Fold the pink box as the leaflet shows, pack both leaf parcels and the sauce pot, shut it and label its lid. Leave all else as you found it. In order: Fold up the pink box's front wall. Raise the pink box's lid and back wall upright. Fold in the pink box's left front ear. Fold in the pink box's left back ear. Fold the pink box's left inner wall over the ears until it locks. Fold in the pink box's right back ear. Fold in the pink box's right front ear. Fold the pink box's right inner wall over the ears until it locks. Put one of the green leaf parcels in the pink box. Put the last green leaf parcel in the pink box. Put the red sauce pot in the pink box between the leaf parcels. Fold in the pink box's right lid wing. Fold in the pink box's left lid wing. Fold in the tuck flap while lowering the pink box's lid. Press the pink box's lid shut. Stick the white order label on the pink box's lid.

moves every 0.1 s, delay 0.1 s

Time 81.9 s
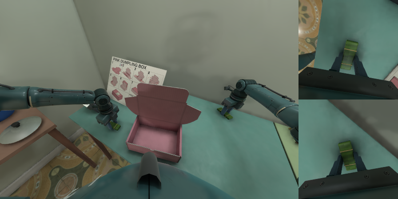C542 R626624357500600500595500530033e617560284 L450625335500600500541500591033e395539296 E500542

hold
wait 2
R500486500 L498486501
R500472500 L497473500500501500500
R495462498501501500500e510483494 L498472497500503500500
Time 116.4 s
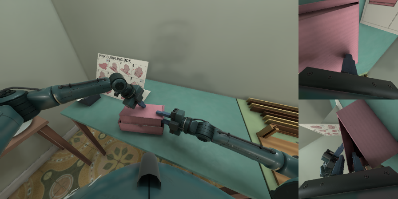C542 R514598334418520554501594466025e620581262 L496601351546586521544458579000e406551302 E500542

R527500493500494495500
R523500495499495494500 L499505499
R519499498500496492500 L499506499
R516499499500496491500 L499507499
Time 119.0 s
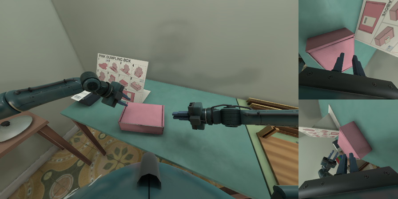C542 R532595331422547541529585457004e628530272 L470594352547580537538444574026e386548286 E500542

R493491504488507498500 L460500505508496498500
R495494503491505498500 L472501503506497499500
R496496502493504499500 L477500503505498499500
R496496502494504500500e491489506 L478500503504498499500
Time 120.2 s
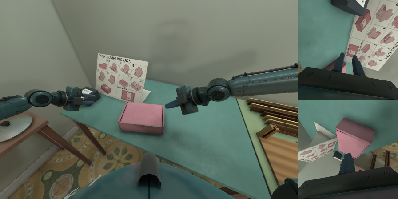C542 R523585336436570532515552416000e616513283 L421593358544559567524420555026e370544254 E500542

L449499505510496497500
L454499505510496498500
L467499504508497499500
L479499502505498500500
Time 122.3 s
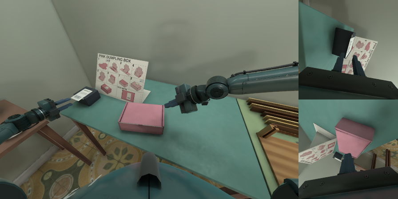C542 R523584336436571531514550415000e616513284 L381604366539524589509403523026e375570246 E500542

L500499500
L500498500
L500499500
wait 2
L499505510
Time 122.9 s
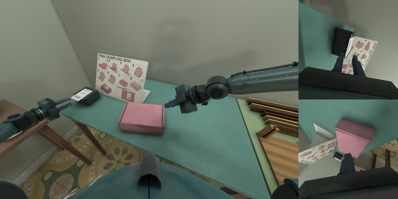C542 R523584336436571531514550415000e616513284 L381603366539524589509403523026e375569246 E500542

L500509521501501501500e513519522
L505508524e515520524
L508503520500500500482e512513519
L506498512e506506510
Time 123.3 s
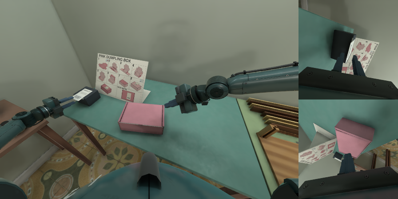C542 R523584336436571531514550415000e616513283 L381606373540524589510403521026e379575253 E500542

L501497504e502502503
L500498500e500501499
L500499499e500500499
hold
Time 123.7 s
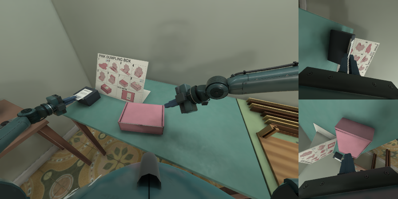C542 R523584336436571531514550415000e616513284 L383605376539524589510403522006e381577256 E500542

L500500500500500500494
hold
L500500500
hold
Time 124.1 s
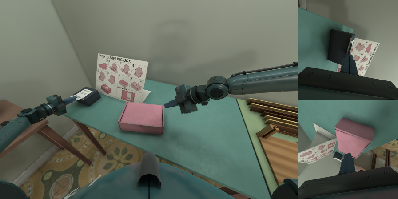C542 R523584336436571531514550415000e616513284 L383605376539524589510403522000e381577256 E500542

hold
hold
Le502504500
Le506510500
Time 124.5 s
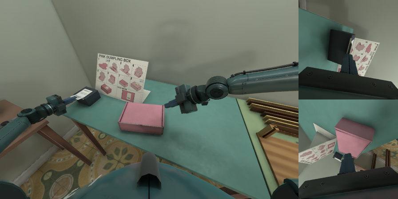C542 R523584336436571531514550415000e616513284 L383605376539524589510403521000e381577256 E500542

Le509514500
Le511516501
L500501500499500499500e513517502
Le514517504
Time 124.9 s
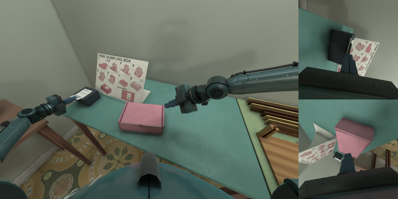C542 R523584336436571531514550415000e616513284 L383605376539524589510403522000e384582256 E500542

L500498499e513515503
L498485496499500500500e504505498
L497469493498500500500
L499457492497500501500
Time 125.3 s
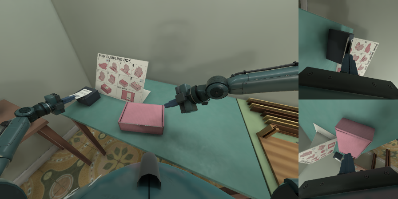C542 R523584336436571531514550415000e616513283 L382600375539525589510403523000e389588256 E500542

L506457494496500501500
L523473494497498501500
L541490491499497501500
L551499489499496501500
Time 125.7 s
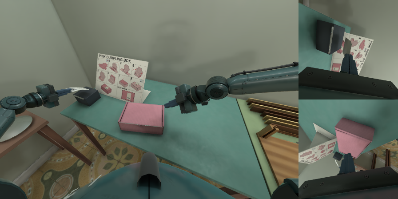C542 R523584336436571531514550415000e616513284 L389586372537530588512405528000e381579251 E500542

L551500489499496500500
L550501489500497499500
L548501489500497499500
L550501489499497500500
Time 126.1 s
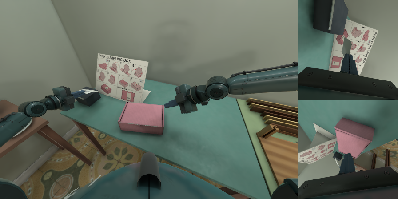C542 R523584336436571531514550415000e616513284 L412587366533531589511405529000e377574244 E500542

L550500489499497500500
L551500489499496500500
L552501489500496500500
L552501490500496500500e542536510
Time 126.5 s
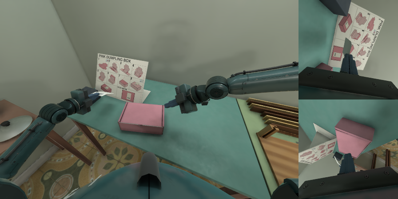C542 R523584336436571531514550415000e616513284 L434587361528532591509405530000e389591245 E500542

L553501489499496501500e543531512
L553500489499497501500e546528512
L553501489499497500500e549525510
L553501488499496501500e551521507
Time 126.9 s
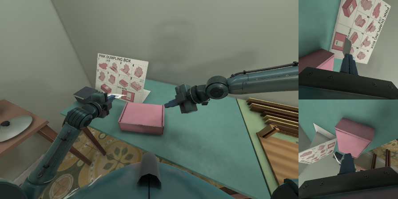C542 R523584336436571531514550415000e616513284 L457587356523533592507405532000e408606250 E500542

L552500486500496501500e551517504
L552500484500497500500e551513500
L550500481499497500500e549510496
L547498476499496501500e546506492
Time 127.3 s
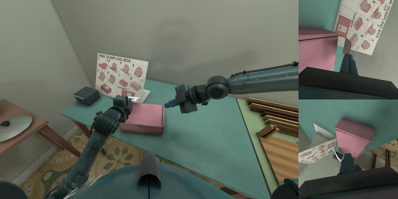C542 R523584336436571531514550415000e616513284 L480587350518533593506406533000e431614251 E500542

L544497471499496501500e533503495
L533501475500498500500e515501496
L519508483500499500500e501501496
L509509491500499500500e496500498
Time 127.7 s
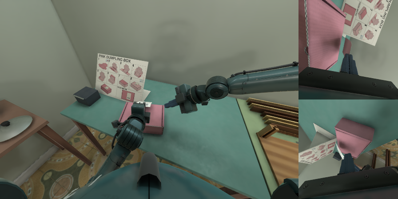C542 R523584336436571531514550415000e616513284 L497588338513534593505406534000e445615249 E500542

hold
L500501500
hold
hold
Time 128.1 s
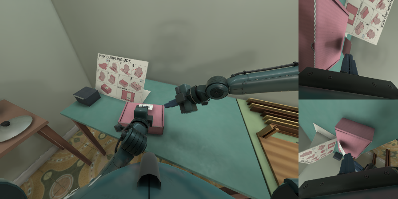C542 R523584336436571531514550415000e616513284 L498589337512534593504406534000e445615248 E500542

hold
R496505509e498508507 L500504499e495500501
R492509517e494516515 L500508497e491500500
R484513521e487519521 L500513495e490501495
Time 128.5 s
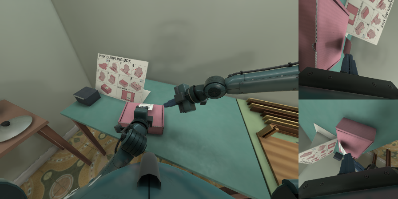C542 R522585338436571531514550415000e615514285 L498591337512534593505406534000e444615249 E500542

R476514521e479515526 L500517493e486500494
R470516518 L499519492499500500500e487500493
R467517514 L499519493498500500500e491500491
R467521509e471514524 L499519494495500501500e497500493
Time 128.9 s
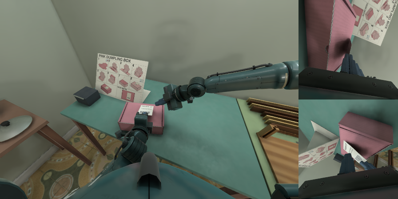C542 R511592347436571531515550415000e606520296 L498598334512535593504406535000e438615246 E500542

R469524506e479529520 L500518495492500501500e500500497
R482520503e489524511 L500511497
R495514501e497515504
R500512500e501512501
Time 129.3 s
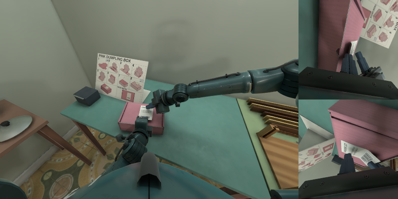C542 R500601349437571531514550415000e596528304 L498604332512542590505409542000e437615244 E500542

R501512500e500511501
R501507500e501507500
R501504500
hold
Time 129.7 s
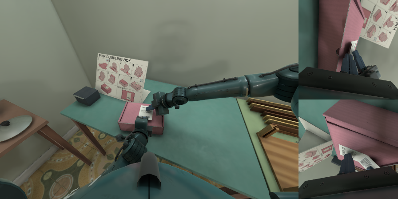C542 R500604349436570531514551415000e597532304 L498603332512542590506409541000e437616244 E500542

hold
L500497496499500500514e498498501
L496494492498501500540e492497503
L483492492496505501500e476496505
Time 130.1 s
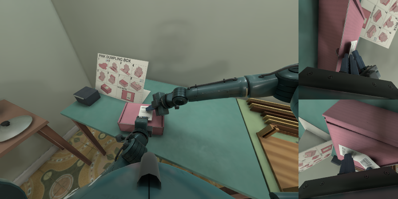C542 R500604348436570531514550415000e597533304 L497603331512543590506410542007e437616244 E500542

R503503504500501499500 L468493495493510502500e460492507
L461493503491512503500e452486513
L460492508490513503500e450481518
L460492510490513503500e449475518
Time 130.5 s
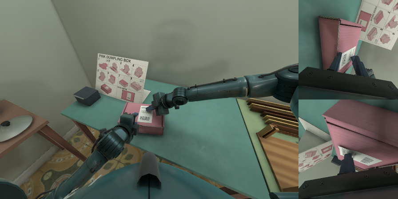C542 R500604349436570531514550415000e597533304 L484600331522553582516415550040e422612248 E500542

R501502500 L460492508490513503500
R501498500 L458489504490513503500
R501492498 L460488500490513503500
R500483492 L467489497492511503500
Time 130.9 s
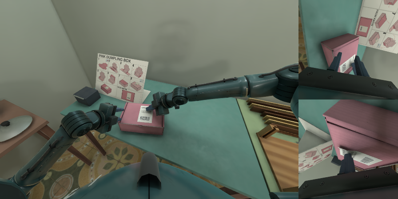C542 R501604349436571531514550415000e597533304 L465595333534565568531424557040e400600254 E500542

R498479483 L476491496494508502500
R495484470e513507493 L488496497
R494492462e517524492 L496499499499501500500
R497505473e511531495
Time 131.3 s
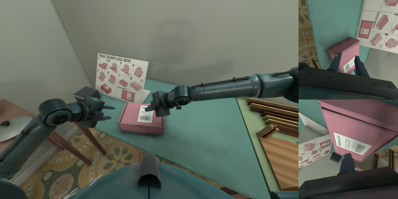C542 R499596339437571531514550415000e601531302 L457592332538571560538429559040e389589253 E500542

R499515489e505530496 Le498498501
R499522496e502530497
R499521498e501526497
R500513499e500515498
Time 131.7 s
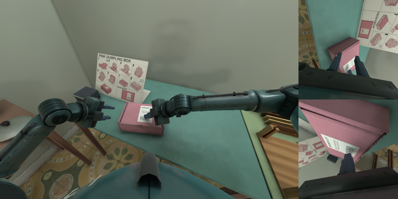C542 R499603334437571531514550415000e604545300 L457592332538571559538429559040e388589253 E500542

Re500506499
R500499501
R500496501e501502499
R500494500e502504498
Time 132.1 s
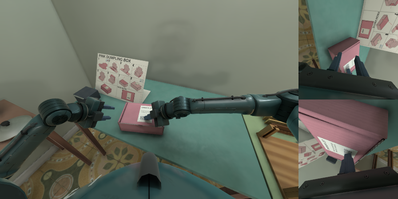C542 R498604334437571531514550415000e604549299 L457592332538571559538429559040e388589253 E500542

R500493500e502504498
R500493500
R502492500500500500540
R514481500
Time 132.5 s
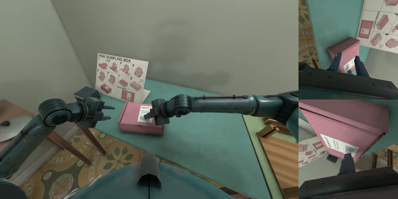C542 R499601334437571531514550415000e605550299 L457592332538571559538429559040e388589253 E500542

R529471500
R540469501
R544473503
R539479503e526485472
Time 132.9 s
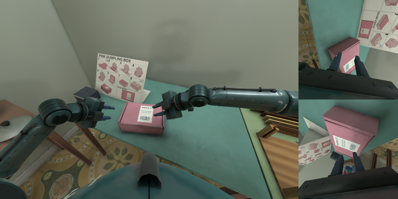C542 R512590334437571531514550415033e614543291 L457592332538571559538429559040e388589253 E500542

R529484502
R516491501
hold
hold
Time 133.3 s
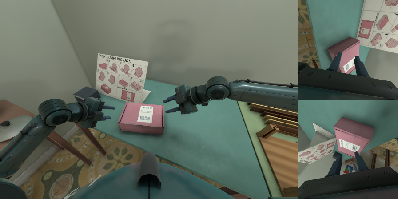C542 R523584334436571531514550415040e623539281 L457592332538571559538429559040e388589253 E500542

hold
hold
hold
hold
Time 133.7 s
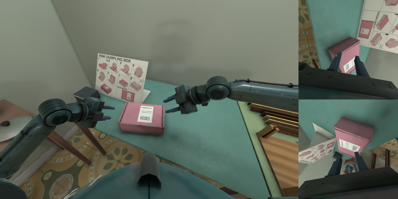C542 R523584334436571531514550415040e623539281 L457592332538571559538429559040e388589253 E500542

hold
hold
hold
hold
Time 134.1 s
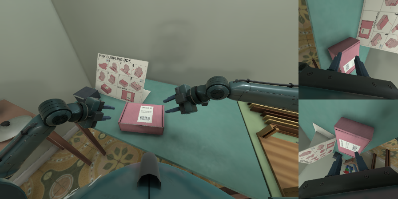C542 R523584334436571531514550415040e623539281 L457592332538571559538429559040e388589253 E500542

done
